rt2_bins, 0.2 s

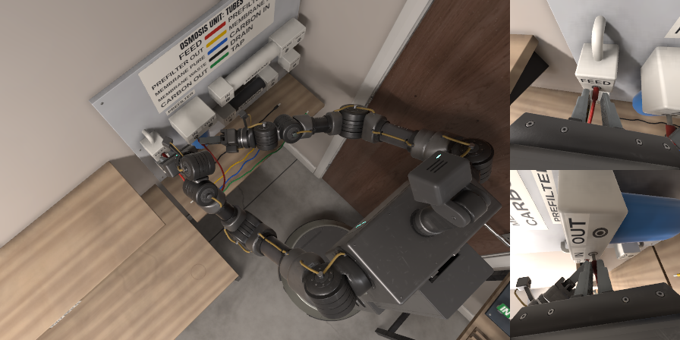R 652 232 1212, 62 75 -21, 5 -31 -95, 9. L 680 359 1220, 67 23 -71, 7 -97 -25, 22. Base. Camera 194 400 2321, 23 -20 -95, -64 -77 1

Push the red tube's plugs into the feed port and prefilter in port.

0 131 127 128 128 130 126 255 128 127 128 128 128 128 203 128 128 128
